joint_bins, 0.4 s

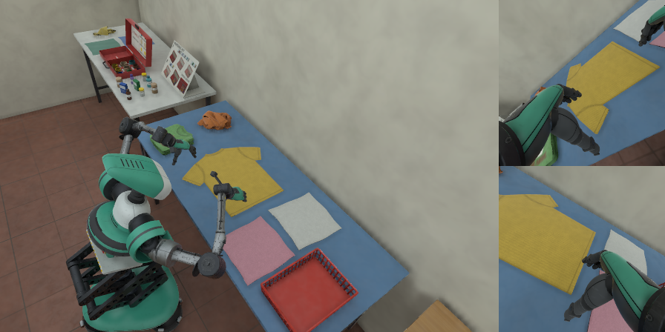R joints 131 61 -80 115 87 -81 59, 565 -162 125, -7 21 -98, 100 2 -7, 96, tips 15 -12 123, 21 106 124, 4 106 125, -13 107 122, -28 104 102. L joints 153 50 -76 120 99 -103 71, 449 118 235, 0 0 -100, -100 0 0, 96, tips 15 12 123, 21 -106 124, 4 -106 125, -13 -107 122, -28 -104 102. Torso joints 53. Base. Camera -16 -1019 1395, 44 56 -70, 83 -56 7

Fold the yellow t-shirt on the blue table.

168 108 82 127 119 129 135 255 128 128 128 128 128 128 128 128 128 128 128 128 128 128 128 130 128 127 128 129 128 128 255 128 128 128 128 128 128 128 128 128 128 128 128 128 128 128 128 128 128 128
